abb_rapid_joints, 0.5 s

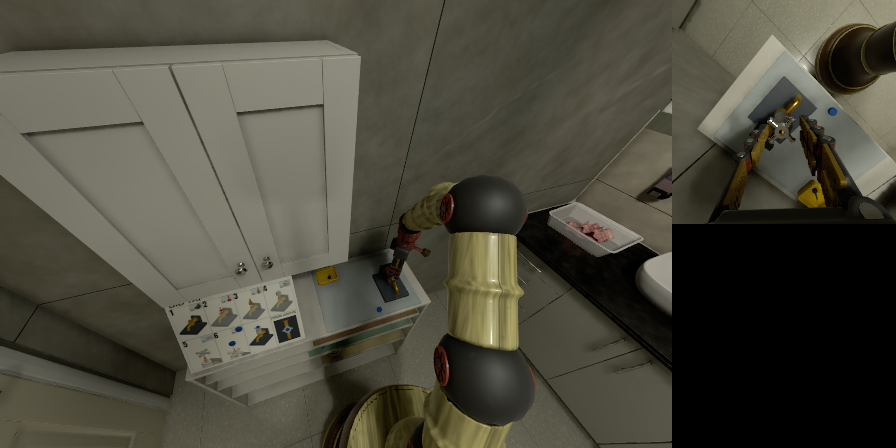R joints 8 26 16 100 0 38 -70, 598 -76 157, 0 0 -100, -88 48 0, 51. Torso joints 270. Camera 60 189 965, 71 -1 -70, -2 -100 0
MoveAbsJ [7.8,26.4,16.1,99.6,0.4,37.7,-69.7], vmax, fine, tool0;
g_MoveTo 50.7;
Set_torso [270.0];

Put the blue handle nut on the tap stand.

MoveAbsJ [7.3,22.8,15.2,101.3,0.4,40.5,-74.0], vmax, fine, tool0;
g_MoveTo 35.8;
